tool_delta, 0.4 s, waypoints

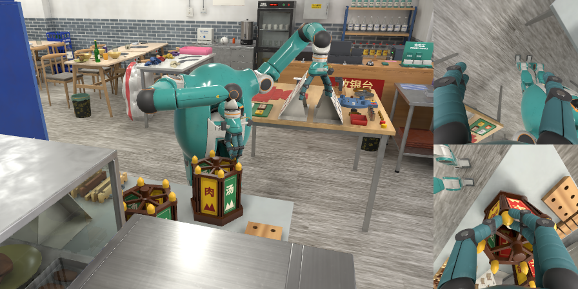R 63 545 1185, 3 100 -8, 45 -9 -89, 9, tips 0 -13 144, 12 12 146, -12 13 146. L 434 386 1464, 0 100 0, -92 0 -40, 126, tips 0 75 145, 12 -74 147, -12 -74 147. Base. Camera 756, 0 39 92, 100 0 0

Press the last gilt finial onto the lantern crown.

R500500500500500500506t500496501i500503500m500504500 L501500500 B500500500
